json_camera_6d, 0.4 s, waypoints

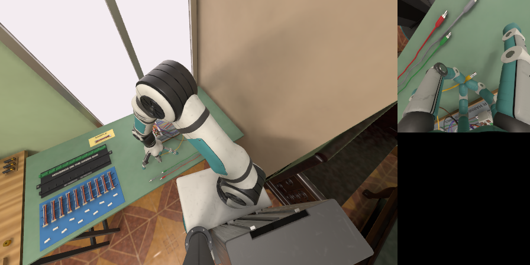R -237 145 838, 9 60 80, -43 -70 57, 5, tips 0 -9 133, 102 -33 138, 7 9 133, -7 8 133, -101 -33 138. Base. Camera 832, 0 -53 -85
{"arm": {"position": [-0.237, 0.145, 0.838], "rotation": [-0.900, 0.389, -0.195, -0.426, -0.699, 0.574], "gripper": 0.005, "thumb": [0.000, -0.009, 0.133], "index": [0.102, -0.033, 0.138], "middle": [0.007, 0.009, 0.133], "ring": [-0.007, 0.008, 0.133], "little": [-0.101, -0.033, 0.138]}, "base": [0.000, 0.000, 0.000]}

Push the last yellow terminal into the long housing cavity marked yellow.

{"arm": {"position": [-0.237, 0.111, 0.859], "rotation": [-0.985, -0.098, 0.144, 0.171, -0.702, 0.692], "gripper": 0.000, "thumb": [0.000, -0.005, 0.130], "index": [0.102, -0.033, 0.138], "middle": [0.003, 0.005, 0.130], "ring": [-0.004, 0.006, 0.131], "little": [-0.101, -0.033, 0.139]}, "base": [0.000, 0.000, 0.000]}
